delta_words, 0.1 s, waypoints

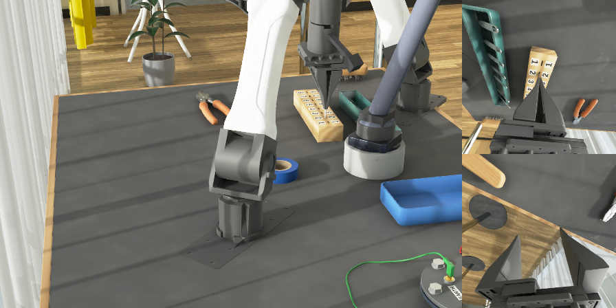R 92 397 1562, 1 100 -2, -65 0 -76, 75. L 167 463 1236, -2 100 10, -99 0 -15, 0. Camera 525, -1 42 91, 100 2 0

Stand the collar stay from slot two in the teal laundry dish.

L up 10 tipaway 0
